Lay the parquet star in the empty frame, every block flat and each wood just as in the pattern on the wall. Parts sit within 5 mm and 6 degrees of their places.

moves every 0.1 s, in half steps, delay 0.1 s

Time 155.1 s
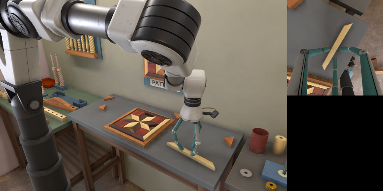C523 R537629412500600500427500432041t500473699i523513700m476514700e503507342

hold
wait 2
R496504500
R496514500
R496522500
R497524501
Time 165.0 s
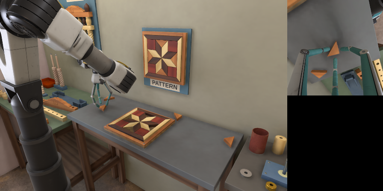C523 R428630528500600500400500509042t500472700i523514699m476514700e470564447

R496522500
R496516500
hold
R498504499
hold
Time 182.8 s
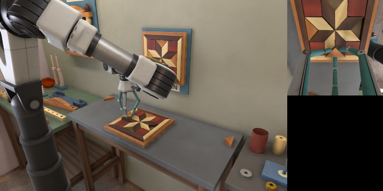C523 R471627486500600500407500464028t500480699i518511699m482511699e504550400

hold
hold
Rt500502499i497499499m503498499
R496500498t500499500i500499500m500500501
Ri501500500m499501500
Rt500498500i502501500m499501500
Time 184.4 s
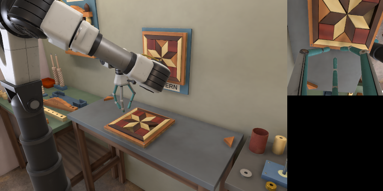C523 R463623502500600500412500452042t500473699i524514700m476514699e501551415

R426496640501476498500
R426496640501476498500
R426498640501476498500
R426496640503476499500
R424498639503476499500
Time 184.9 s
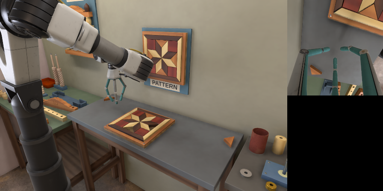C523 R450623529500600499421500438042t500473699i524514700m476514699e488550443

R424502639502476501500
R426508635502476501500
R433514627503476499500
R444520606503476499500
R456522581503478499500
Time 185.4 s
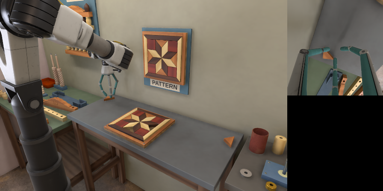C523 R436625555500600499432499426042t500472699i524514700m476514699e468544467

R471516553503482499500
R485510528503486499500
R492506511
hold
hold
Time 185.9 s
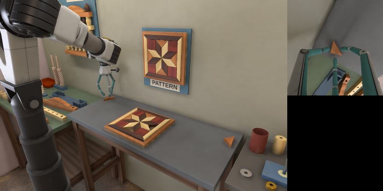C523 R432628564500600500440500420042t500472699i524514700m476514699e454541475

hold
hold
R498506499
R498514499
R497522501
R497526501
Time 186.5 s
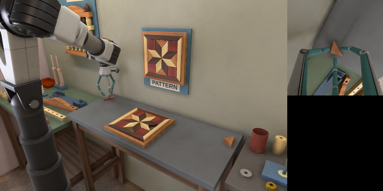C523 R432630564500600500441500420042t500472699i524514700m476514699e454541475

R498522499
R500516500
R498508499
R498504499
hold
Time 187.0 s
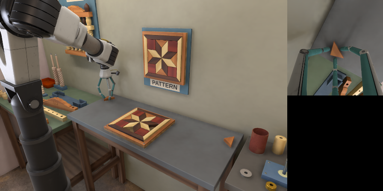C523 R432634564500600500441500420042t500472699i524514700m476514699e451543476

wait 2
Rt500502500i497499500m502499500
Rt500504500i496498500m504498500
Ri496498500
Rt500504500i496497500m504498500
Rt500504500i496497500m504497500
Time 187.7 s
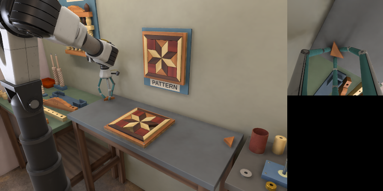C523 R432634564500600500441500420035t500476699i521512700m479512699e451543476

Rt500504500
Rt500502500i496498499m503498499
Rt500504498i493496497m507497497
hold
R498492499t500506498i492495497m507497498
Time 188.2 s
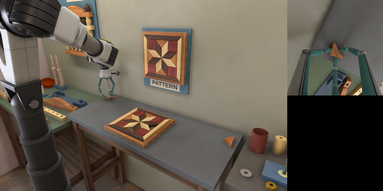C523 R432634564500600500441500420029t500479699i518510699m482510699e451543476

R499484497500502500500i492495498
R503468490500508500500
R507454479500514500500
R518444455500522500500
R529442427498530499500
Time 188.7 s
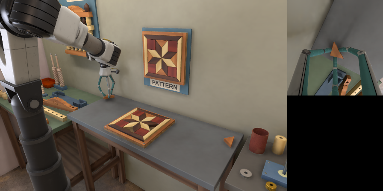C523 R432629563500600500437500422028t500479698i518510699m482510699e454542475

R541454395498534499500e614524421
R549468374500536500500e620530402
R554482359500536500500e614536387
R556492353499536502500
R557494351497538501500
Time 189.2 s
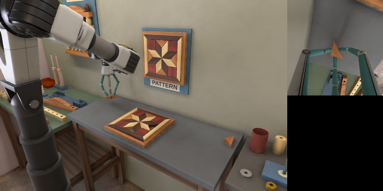C523 R441623542500600501421501438028t500479698i518510699m482510699e475547459

R558498349497538501500
R557498351497538501500
R558498352498536499500
R558498352498536499500
R557498351498536499500
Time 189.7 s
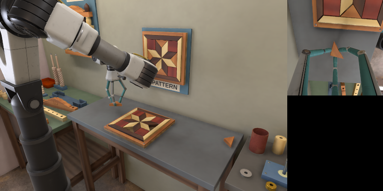C523 R453622513500600501408500460028t500479698i518510699m482510699e491554433

R557498351497536501500
R557498351497536501500
R557498351497536501500
R556498353498538499500
R555502357498538499500
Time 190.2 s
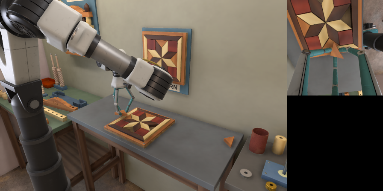C523 R464622484500600500401500483028t500479698i518510699m482510699e501553404

R551504366498538499500
R542510386498536499500
R532512413498534499500
R521512445498528499500
R510508469498522499500
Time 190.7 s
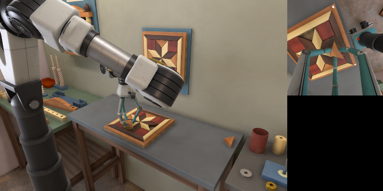C523 R473624461500600500400500508028t500479698i518510699m482510699e504546378

R503504486
hold
hold
hold
R498500499500502500500
R499504497
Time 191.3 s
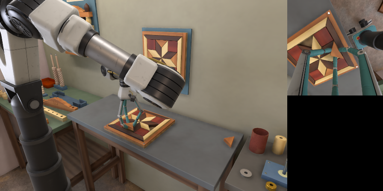C523 R474625459500600499401500515028t500479698i518510699m482510699e504545374

R499506497502504501500t500504500
R499506497
R498508499
R498508499
hold
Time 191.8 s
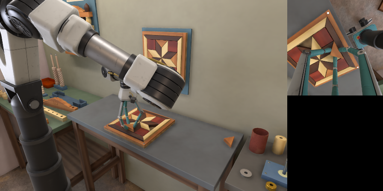C523 R475627458500600500401500517028t500479699i518510699m483510699e504544373

R496504500
hold
hold
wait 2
Rt500503500i495498499m503499500
R498500499t500501500i500500501m500500501
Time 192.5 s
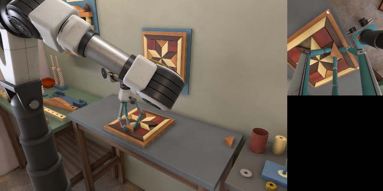C523 R475628458500600500401500517028t500479699i518510699m483510699e504545373

Rt500499500i501500500m499500500
Rt500498499i501500499m499500499
R497494501t500497500i502501499m498501499
R498488499t500497500i502501500m497502500
R505478498500502500500t500495500i504503500m496502500
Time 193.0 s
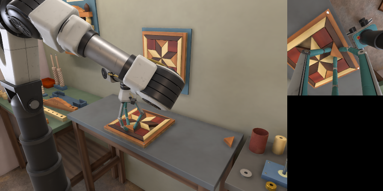C523 R475628458500600500401500517032t500477699i520511699m481511699e504545372

R518472496500504500500m496502500
R545472488500508500500
R574478481498512499500
R606486473498514499500
R630492471500514500500
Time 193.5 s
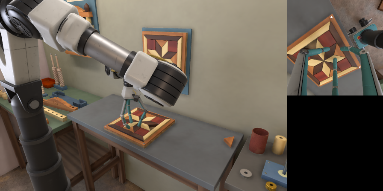C523 R480624457500600500402500520042t500472699i524514699m476514699e505541370

R644494467501514498500
R651496466501514498500
R653496463501514498500
R654496464500514500500
R654496464500514500500
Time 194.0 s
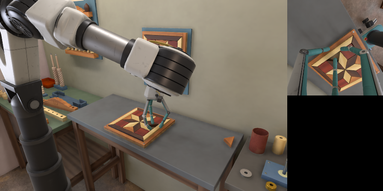C523 R507624451500600500404500529043t500472699i524514699m476514699e507530362

R654496464501514498500
R654496464501514498500
R653496463501514498500
R654496464501514498500
R654496464501514498500
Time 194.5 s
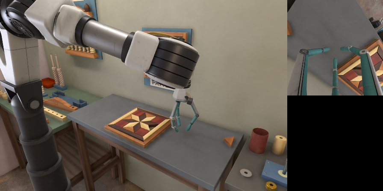C523 R538624444499600500408499538043t500472699i524514699m476514699e508525360

R653498463499514497500
R652500464499514497500
R647508464499514497500
R637514466498514499500e514524583
R614520471498514499500e514522587
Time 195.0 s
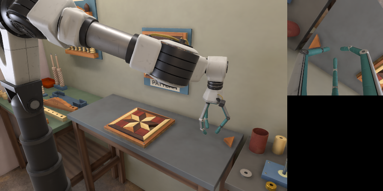C523 R568624437500600500412500547043t500472699i524514699m476514699e510528368

R588520477499514497500
R553516486499512497500
R528510490
R512504495499506497500
hold
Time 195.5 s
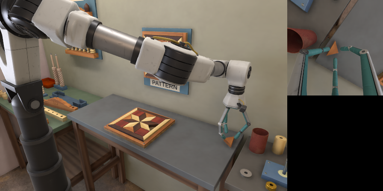C523 R585628433499600500416500554043t500472699i524514699m476514699e512531380

R498498499
hold
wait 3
R496494500
R494494499
hold
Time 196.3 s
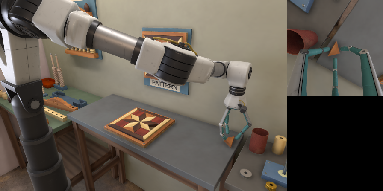C523 R586628432500600500417500555043t500472699i524514699m476514699e512531381

hold
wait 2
R496504500
R496512500500498500500
R496522500
R496524500
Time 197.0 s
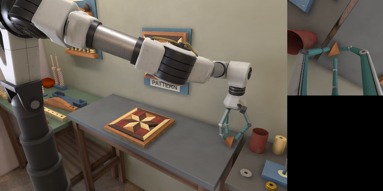C523 R586629432500600500417500555043t500472699i524514699m476514699e512531381

R496520500
R496514500
hold
hold
hold
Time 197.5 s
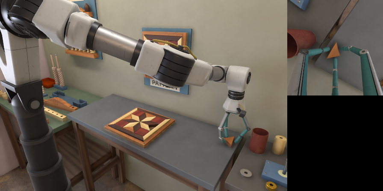C523 R586633432500600500416500554043t500472699i524514699m476514699e512533383

hold
Rt500502500i498499500m501499500
Rt500504500i496498500m503498500
Rt500504500
Rt500504500i496498500m503498500
Rt500504500i496498500m503498500
Rt500504500i496498500m503498500
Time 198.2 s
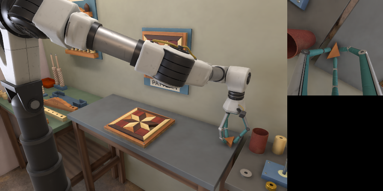C523 R586634432500600500416500554034t500476699i520512699m479512699e512533383

Rt500503500m503498500
Ri497498499
Rt500505498i493496497m506496498
R496498500
R496496500t500506498i493495498m507496498
R496492500
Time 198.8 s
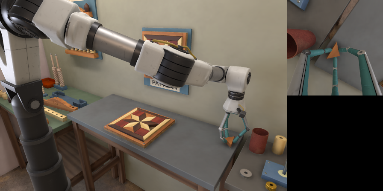C523 R586634432500600500416500554028t500479699i517510699m481511699e512533383

R496484500
R488468500
R477452505
R450440516500502500500
R423440524500504500500
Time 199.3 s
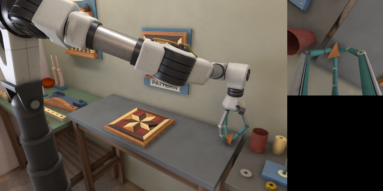C523 R584629433500600500416500555028t500479699i517510699m481511699e512532380

R392450534
R368466542502504501500
R353480547502504501500
R348490549502504501500
R345494550501504503500
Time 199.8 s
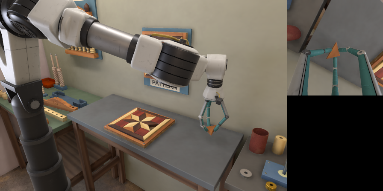C523 R563622440501600500418501557028t500479699i517510699m481511699e510527368

R344496552499504502500e493500483
R344496552499506502500
R344498552
R342498551501504503500
R345498550501504503500
